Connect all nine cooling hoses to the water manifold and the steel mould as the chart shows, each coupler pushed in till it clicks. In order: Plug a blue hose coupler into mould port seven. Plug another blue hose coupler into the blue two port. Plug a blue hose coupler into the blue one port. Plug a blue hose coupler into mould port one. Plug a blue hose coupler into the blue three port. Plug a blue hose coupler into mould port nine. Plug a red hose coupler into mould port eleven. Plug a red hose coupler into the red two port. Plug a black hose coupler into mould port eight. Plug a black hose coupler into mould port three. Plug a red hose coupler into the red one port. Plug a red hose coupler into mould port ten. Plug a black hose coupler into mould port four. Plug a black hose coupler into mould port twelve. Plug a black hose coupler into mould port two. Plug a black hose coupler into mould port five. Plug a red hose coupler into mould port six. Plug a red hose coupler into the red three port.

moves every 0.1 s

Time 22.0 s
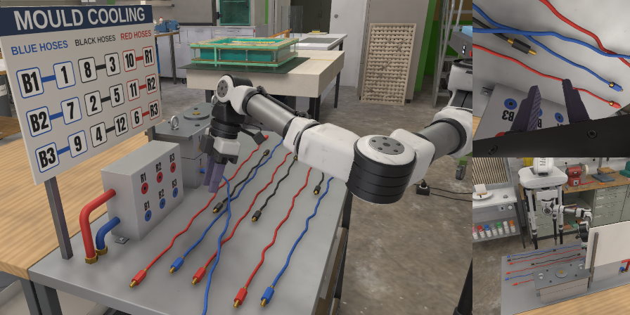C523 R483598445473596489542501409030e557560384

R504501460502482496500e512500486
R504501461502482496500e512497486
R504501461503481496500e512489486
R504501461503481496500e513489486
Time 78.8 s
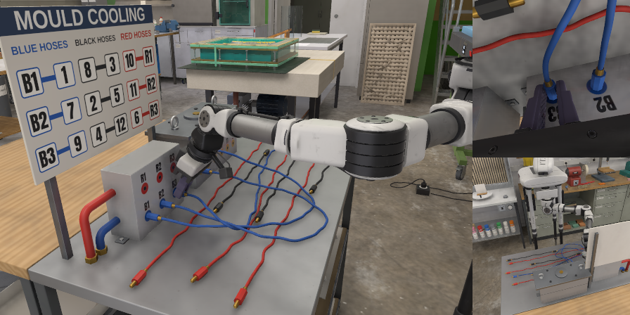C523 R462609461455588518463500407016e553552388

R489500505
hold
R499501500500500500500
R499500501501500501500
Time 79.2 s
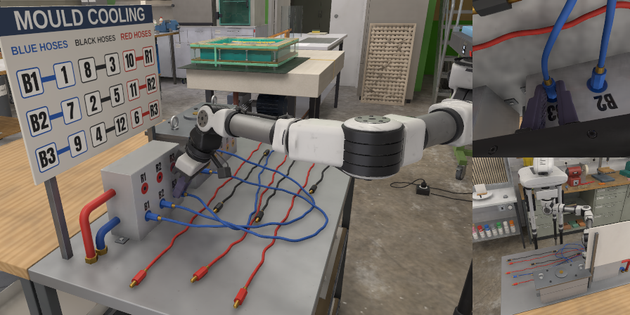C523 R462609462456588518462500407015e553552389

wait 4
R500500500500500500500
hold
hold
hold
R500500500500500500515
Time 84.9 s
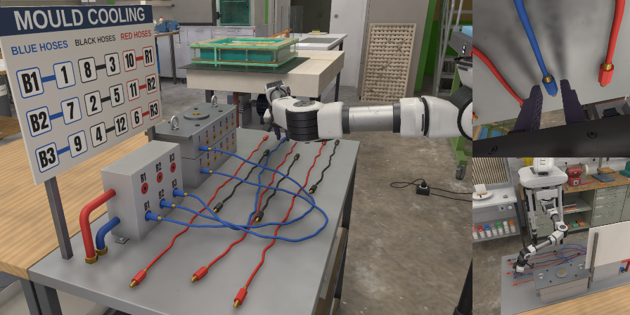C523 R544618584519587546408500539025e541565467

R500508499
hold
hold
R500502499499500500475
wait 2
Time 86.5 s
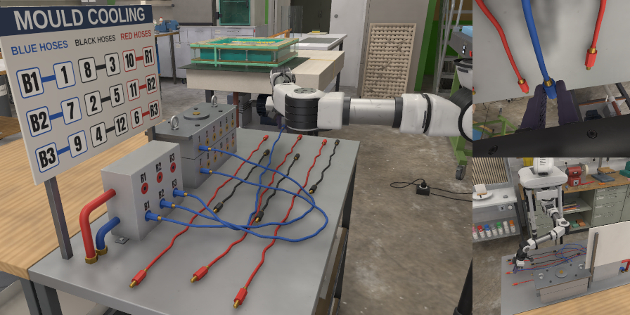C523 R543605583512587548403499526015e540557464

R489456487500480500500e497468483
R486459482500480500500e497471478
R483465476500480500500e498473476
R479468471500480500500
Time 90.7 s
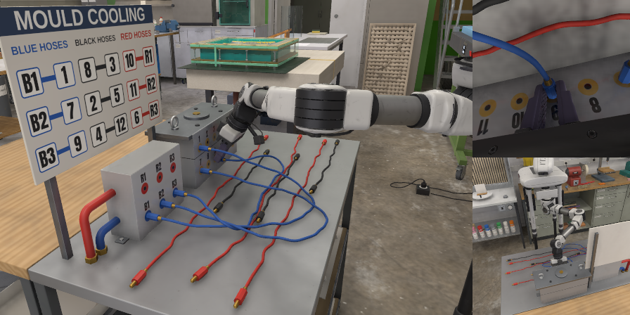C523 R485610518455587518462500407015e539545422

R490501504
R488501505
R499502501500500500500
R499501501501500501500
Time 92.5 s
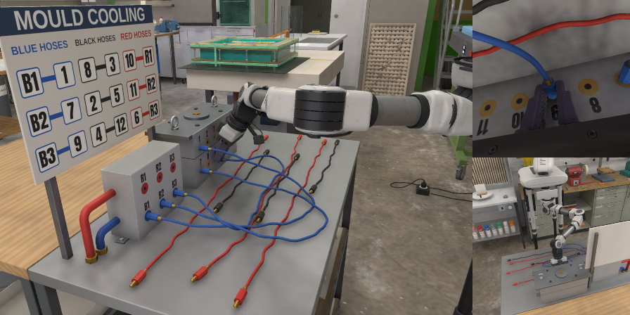C523 R485610518455588518462500407015e539545422

R500500500500500500511
hold
hold
hold
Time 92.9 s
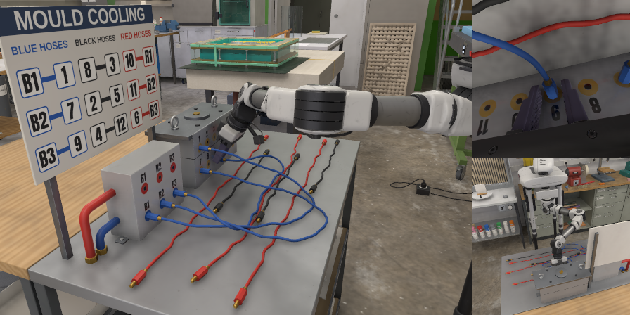C523 R485610517455588518463500407028e539545422

hold
R502494499
R505483498
R510468497500505500500
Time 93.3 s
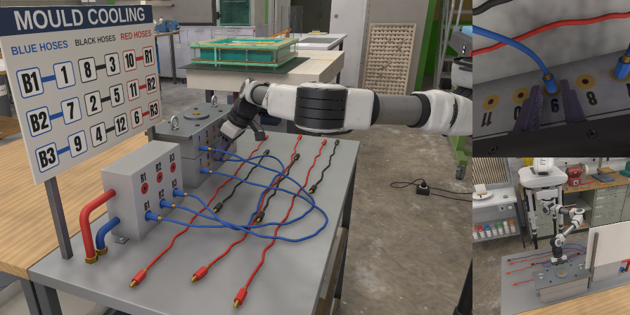C523 R486605517455588518462500407026e539544421

R514456496500512500500e508477482
R520450500500517500500e509475482
R526450507500519500500e508478487
R532461518500520499500e504487496
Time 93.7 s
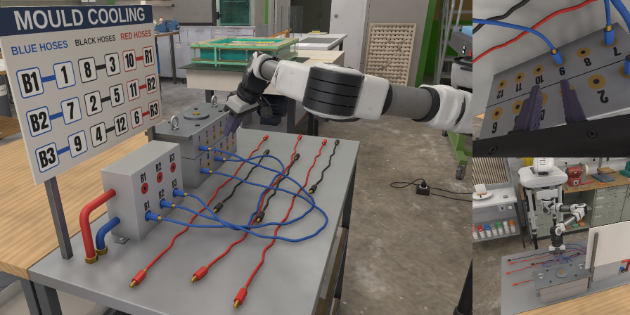C523 R495586518460587528441500419026e542535415

R536476530500520499500e500491507
R539488540500520500500e495498519
R540496545500520500500e493502525
R540499546501519500500e493503527
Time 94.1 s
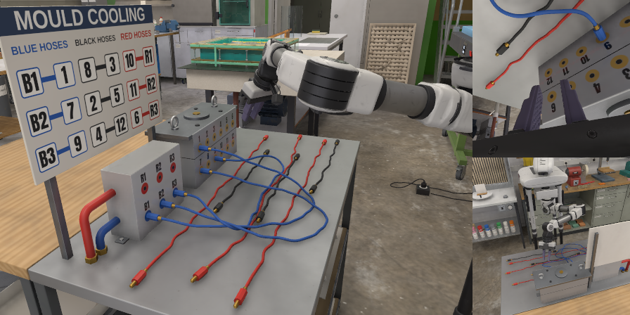C523 R509581531468587537423499436026e541533420

R539500546501519500500e493505530
R540500546500520500500e494504531
R540501545500520499500e495505533
R539503545500519500500e496506536
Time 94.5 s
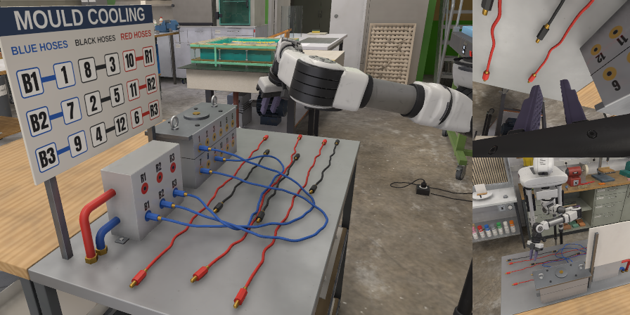C523 R527581552482587545407500462026e539535433

R539505545501519500500e497509537
R539510545501520500500e498512538
R537515544501520500500e499516538
R536520542500519500500e501518540
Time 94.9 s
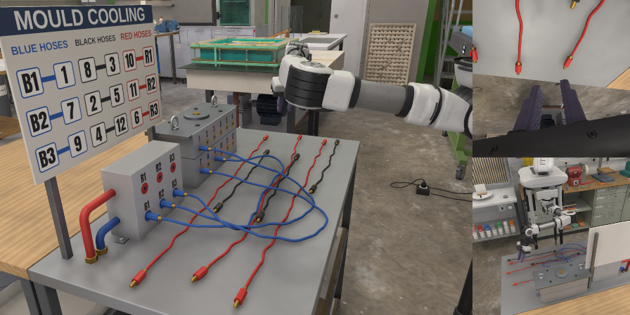C523 R543586570494587549401500489026e538539449

R534525541500519500500e503520539
R532530539500519499500e505523538
R529535537501520499500e507525537
R525534532501518500500e507525532
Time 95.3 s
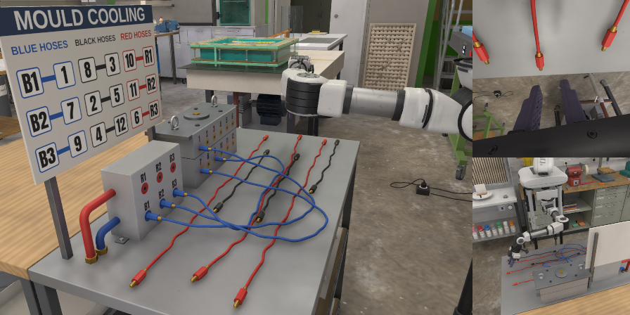C523 R556598586509587549401501516026e540548465

R520529524501514500500
R513518515501509500500
R506511506500504500500
hold
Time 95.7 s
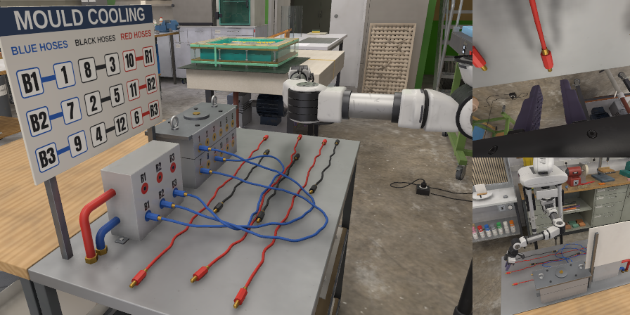C523 R560605591514587548404500527026e543555473

hold
hold
hold
R499508500500501500500
R500516499500503500500
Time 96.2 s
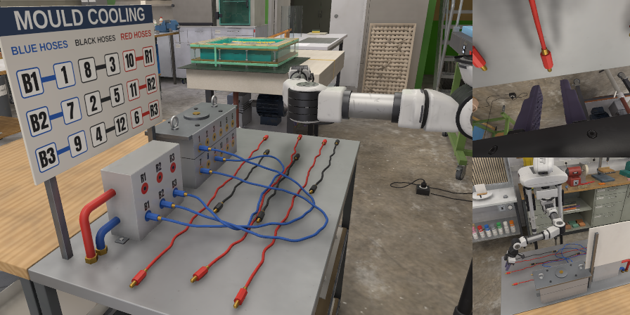C523 R560606591514587548404500527026e542555473

R500522499500503500500
R499522499500503501500
R499520499e500507499
R500516499500501500500
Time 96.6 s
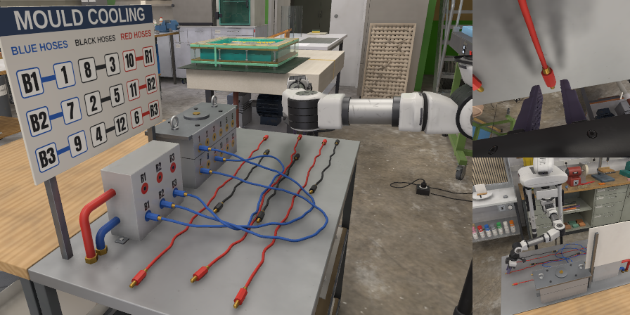C523 R560614590515587547405500531026e543560473

R500512500
R500511500
hold
R500503500
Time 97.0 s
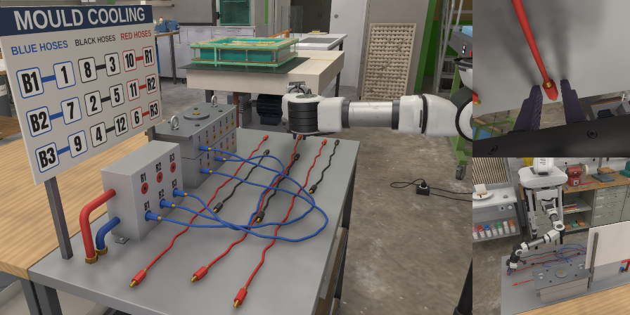C523 R560618590516587547405500531026e543562473

hold
R500502500500500500474
hold
hold
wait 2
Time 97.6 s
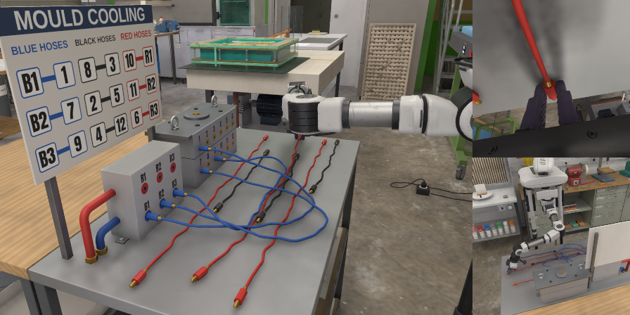C523 R560618590516587548405500532015e543562473

hold
hold
hold
R499489500500498500500
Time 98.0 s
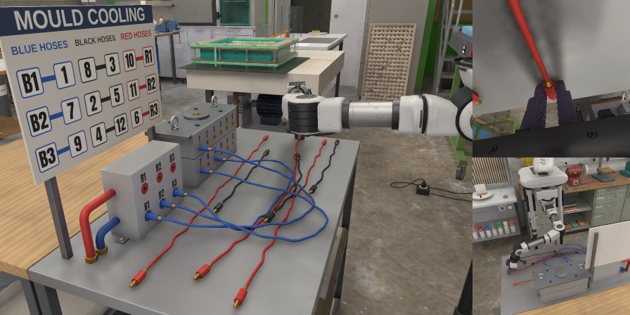C523 R560618590516587548405500531014e543562473

R498475500500496500500
R498459499500490500500e497472495
R497452497500484500500
R496449496500481501500
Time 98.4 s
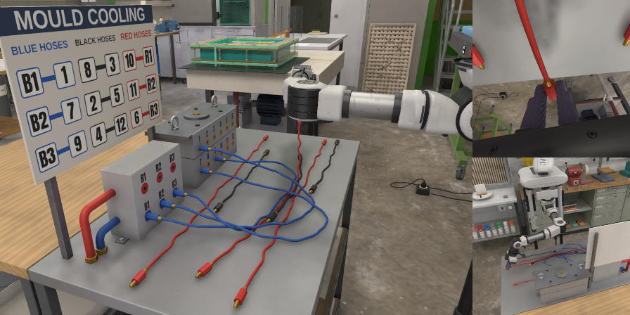C523 R559602589508586550401500515014e542553471

R495449495500481500500e500465494
R492450493500481500500e501465493
R489451489500480500500e502465491
R483456483500480500500e501469486
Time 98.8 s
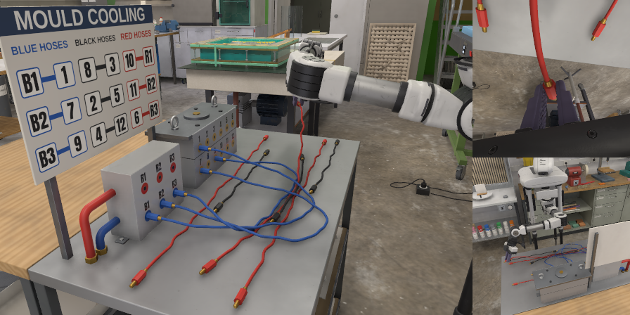C523 R555582586494586550401500488014e542539468

R477461477500480500500e500472480
R471470471500481500500e499477475
R467480467500481500500e498483471
R463491465500481500500e497489470
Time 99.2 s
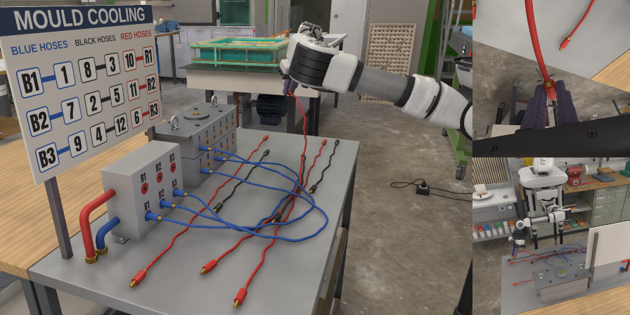C523 R543571574481586547408500461014e542530459

R462498463500480500500e498491471
R462504463499480500500e498494472
R462506463499481500500e499496473
R462508463500481500500e499497474
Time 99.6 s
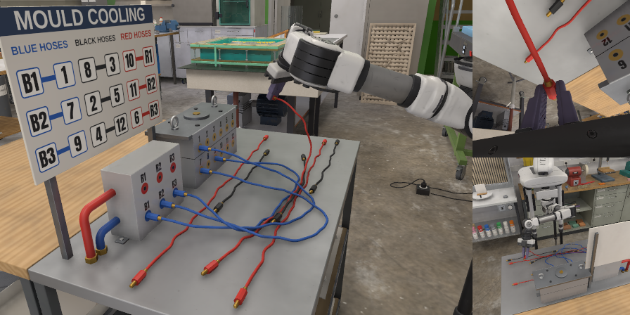C523 R528573559469587539422500438014e541527447

R463508462500481501500e500498475
R463508463500481501500e500499477
R463511464500481500500e501499480
R464518466500480500500
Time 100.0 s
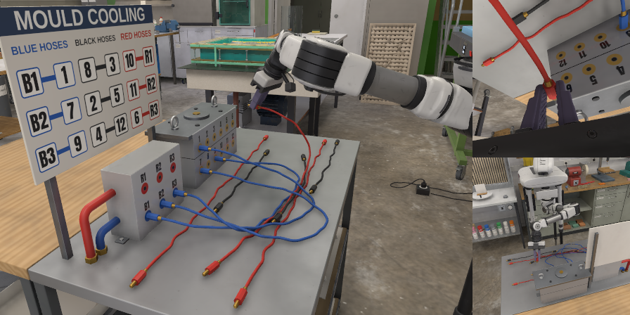C523 R512577544459586530441500419014e541527437

R468526470499481500500
R474536478499483500500
R480544487500486500500e495518504
R487551496500491501500e494523507
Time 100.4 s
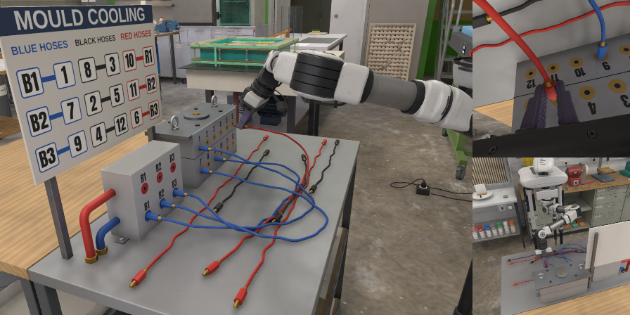C523 R502592536454587519461500408014e539532435

R491553501e494526508
R493545503e495524508
R493534502e497517505
R496518502
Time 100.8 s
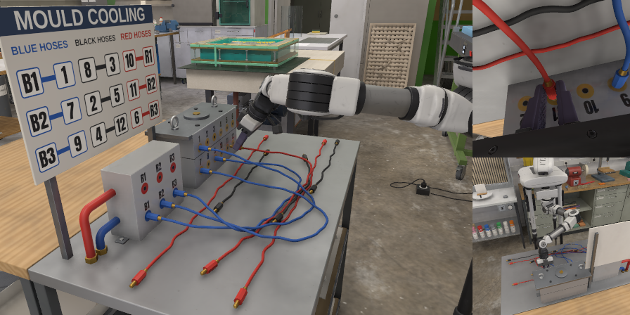C523 R499609537453586519463500407014e538541438

hold
hold
hold
hold
